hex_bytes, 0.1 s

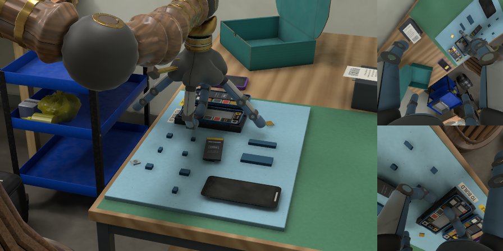R 26 603 1155, 1 100 2, 28 -2 96, 32, tips 0 -27 163, 146 0 158, 0 24 162, -146 0 158. L 231 180 1304, 0 100 0, -22 0 -98, 195, tips 0 110 179, 110 0 179, 0 -110 179, -110 0 179. Camera 629, 0 47 88, 100 -1 0

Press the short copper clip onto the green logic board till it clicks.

79583E7A97E88058D1DDA8008008008008008008047CD7ED8008008008067F38068008007FF000800800800800800800800800800800800800
